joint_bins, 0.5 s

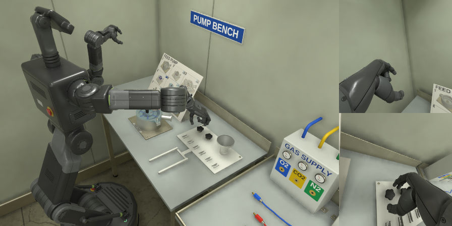R joints 99 56 -125 96 -128 66 -75, 512 -411 71, 0 0 -100, 65 -76 -1, 53, tips 15 13 124, 23 80 126, 6 81 125, -10 40 66, -22 40 59. L joints 54 3 -29 132 -33 -116 49, 469 158 429, 77 0 -64, -49 -64 -59, 34, tips 15 -13 124, 15 -81 126, 6 -43 74, -10 -41 66, -21 -39 60. Torso joints 387. Base. Camera -375 -1004 910, 60 55 -59, 68 -74 0

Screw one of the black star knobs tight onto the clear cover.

120 125 128 119 125 122 131 140 128 128 128 128 128 128 128 128 128 128 128 128 128 128 128 129 128 128 128 128 128 128 89 128 128 128 128 128 128 128 128 128 128 128 128 128 128 128 127 128 128 128
